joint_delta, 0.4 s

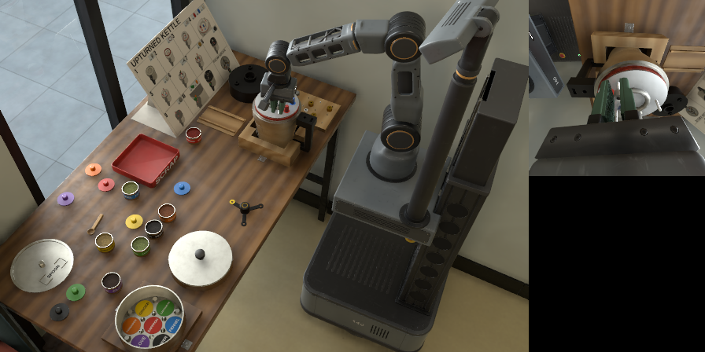R joints -12 2 115 0 63 -87, 417 78 218, 0 -1 -100, 99 16 0, 12. Torso joints 432. Base. Camera -59 1211 1420, 26 -57 -78, -91 -42 0

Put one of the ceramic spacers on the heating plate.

R500504506500490500488 B500500500
